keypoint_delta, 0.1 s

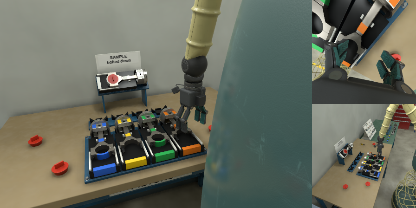R 121 394 674, -1 100 0, 80 1 60, 88. Base. Camera 473, -1 41 91, 100 4 0

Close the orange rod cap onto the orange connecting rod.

R544502528512501488488498515 B500500500
